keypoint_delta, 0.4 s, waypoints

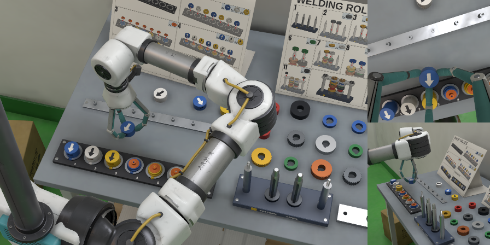R -215 1396 921, 1 100 2, 47 1 -88, 34, tips 0 -24 198, 21 12 199, -19 12 199. Base. Camera 1468, -4 83 56, 100 4 0

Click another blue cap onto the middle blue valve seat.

R518510414496500479499500517t500514496i480487493m519490493 B500500500
